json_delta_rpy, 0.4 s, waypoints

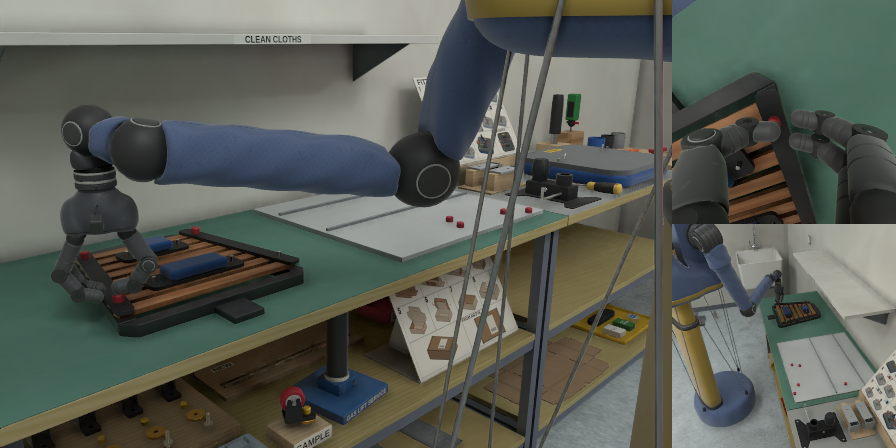R 715 2 808, -1 -1 -100, 85 53 -1, 10, tips 0 -16 154, 15 17 160, -15 17 160. Base. Camera 82 763 1199, 30 -91 -28, -95 -32 0

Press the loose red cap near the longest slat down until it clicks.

{"arm": {"position": {"x": 0.3, "y": -0.7, "z": 0.8}, "rotation": {"roll": 0.4, "pitch": -0.5, "yaw": 0.0}, "grip": 0.20, "thumb": {"thumb_x": 0.0, "thumb_y": -18.0, "thumb_z": 16.7}, "index": {"index_x": 0.0, "index_y": 2.0, "index_z": 0.0}, "middle": {"middle_x": 0.0, "middle_y": 2.0, "middle_z": 0.0}}, "base": {"forward": 0.1, "left": 0.1, "turn_left": 0.0}}
